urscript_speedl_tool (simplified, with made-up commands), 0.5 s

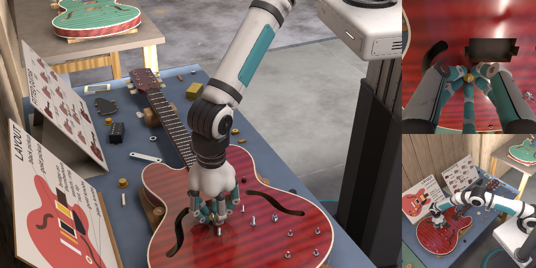R 4 718 739, 0 100 0, 84 0 -55, 21, tips 0 -19 147, 18 -6 147, 11 15 147, -11 15 147, -18 -6 147. Base. Camera 802, -2 56 83, 100 3 0

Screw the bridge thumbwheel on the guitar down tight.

speedl(in_tool([0.000, 0.000, 0.006, 0.00, 0.00, -1.74]), a=5)
rq_move(220)
set_thumb([0.000, 0.000, 0.000])
set_index([0.000, 0.000, 0.000])
set_middle([0.000, 0.000, 0.000])
set_ring([0.000, 0.000, 0.000])
set_little([0.000, 0.000, 0.000])
set_base([0.000, 0.000, 0.000])
